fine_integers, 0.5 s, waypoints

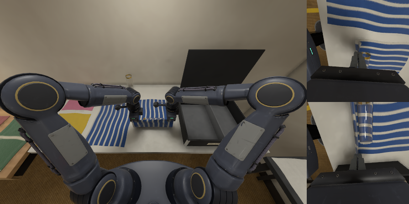R 401 -100 112, -1 0 -100, 100 0 -1, 2. L 398 107 111, 0 0 -100, 100 1 0, 2. Base. Head 0 49. Camera 51 0 688, 66 0 -75, 0 -100 0
40117,-9967,11156,-22212,-22146,79,229,39845,10676,11096,-22151,-22274,36,226,0,0,0,13,8508

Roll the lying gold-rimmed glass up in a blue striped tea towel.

45117,-9961,9656,-22273,-22246,25,0,44845,10682,9596,-22198,-22254,-45,0,8,50,-7,-16,8504
